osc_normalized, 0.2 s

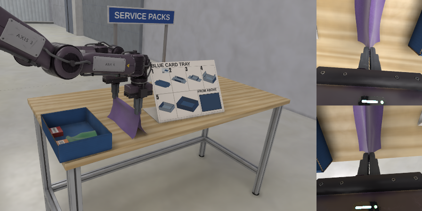R 647 -49 110, 0 0 -100, 100 0 0, 2. L 647 163 110, 0 0 -100, -100 0 0, 2. Base. Camera 130 -879 533, 56 74 -37, 81 -58 7

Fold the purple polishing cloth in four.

[0.003, -0.001, 0.104, 0.000, 0.000, 0.000, 1.00, -0.002, 0.001, 0.103, 0.000, 0.000, 0.000, 1.00, 0.000, 0.000, 0.000]
